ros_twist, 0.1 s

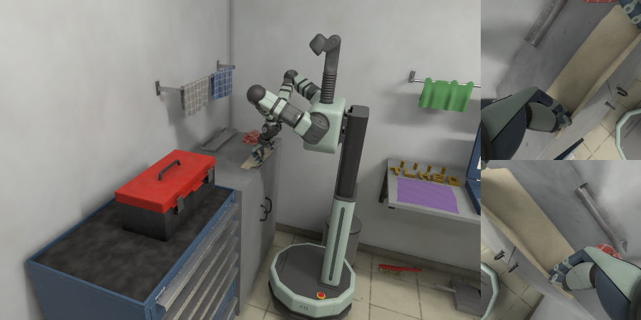R 350 -169 944, -31 2 -95, 95 -6 -31, 0, tips 14 34 105, 20 42 106, 6 40 106, -11 38 103. L 357 33 946, -30 2 -95, -95 7 30, 0, tips 11 -33 105, 17 -41 105, 3 -40 106, -11 -38 102. Base. Camera -88 1589 1734, 31 -85 -44, -94 -35 2

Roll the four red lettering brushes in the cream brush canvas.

right_twist: {linear: {x: -0.006, y: 0.004, z: -0.006}, angular: {x: -0.01, y: 0.05, z: -0.02}}
right_gripper: {position: 0.000}
right_thumb: {thumb_x: 0.000, thumb_y: 0.000, thumb_z: 0.000}
right_index: {index_x: 0.000, index_y: 0.000, index_z: 0.000}
right_middle: {middle_x: 0.000, middle_y: 0.000, middle_z: 0.000}
right_ring: {ring_x: 0.000, ring_y: 0.000, ring_z: 0.000}
left_twist: {linear: {x: 0.000, y: 0.000, z: 0.000}, angular: {x: 0.00, y: 0.00, z: 0.00}}
left_gripper: {position: 0.000}
left_thumb: {thumb_x: 0.000, thumb_y: 0.000, thumb_z: 0.000}
left_index: {index_x: 0.000, index_y: 0.000, index_z: 0.000}
left_middle: {middle_x: 0.000, middle_y: 0.000, middle_z: 0.000}
left_ring: {ring_x: 0.000, ring_y: 0.000, ring_z: 0.000}
cmd_vel: {linear: {x: 0.000, y: 0.000}, angular: {z: 0.00}}
